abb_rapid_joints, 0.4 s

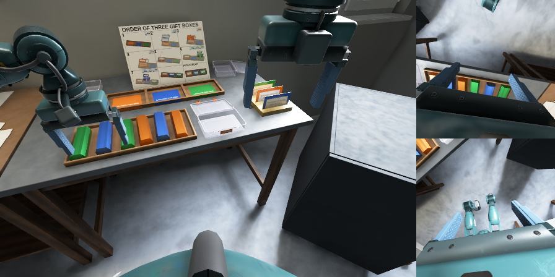R joints 123 36 -95 103 -60 98 -112, 394 -129 308, 0 0 -100, 0 -100 0, 110. L joints 98 59 -88 111 -83 96 -111, 421 259 173, 1 -1 -100, -28 96 -2, 110. Torso joints 324. Base. Head 0 43. Camera 110 0 478, 73 0 -68, 0 -100 0
T_ROB_R: MoveAbsJ [123.5,36.4,-95.0,103.4,-60.2,98.3,-112.0], vmax, fine, tool0;
T_ROB_R: g_MoveTo 110.0;
T_ROB_L: MoveAbsJ [97.6,59.4,-87.9,111.5,-83.2,95.7,-111.3], vmax, fine, tool0;
T_ROB_L: g_MoveTo 110.0;
Set_torso [324.4];
Set_base [0.0,0.0,0.0];
Set_head [0.0,42.9];

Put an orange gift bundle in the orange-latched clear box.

T_ROB_R: MoveAbsJ [123.4,36.4,-95.0,103.3,-60.3,98.3,-112.1], vmax, fine, tool0;
T_ROB_L: MoveAbsJ [97.6,59.3,-87.9,111.4,-83.3,95.7,-111.4], vmax, fine, tool0;
Set_base [61.5,-21.7,3.4];
